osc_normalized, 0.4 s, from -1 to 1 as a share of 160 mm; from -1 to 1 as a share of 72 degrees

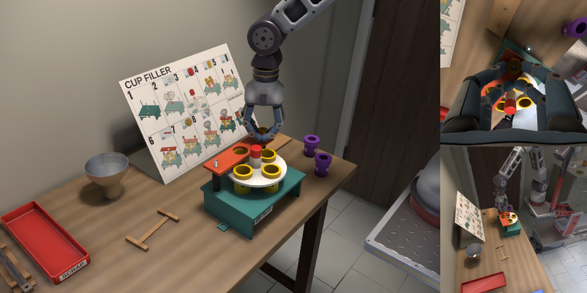R 713 167 165, 0 0 -100, -83 -56 0, 19, tips 18 -16 147, 18 19 147, -18 7 143, -18 -6 143. Base. Camera 236 836 657, 57 -61 -55, -74 -68 -1

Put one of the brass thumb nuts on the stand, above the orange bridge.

[-0.007, -0.007, -0.001, -0.001, -0.001, 0.045, 0.92, -0.002, -0.067, 0.024, 0.000, 0.085, 0.029, 0.000, 0.026, 0.012, 0.000, -0.025, 0.012, 0.000, 0.000, 0.000]
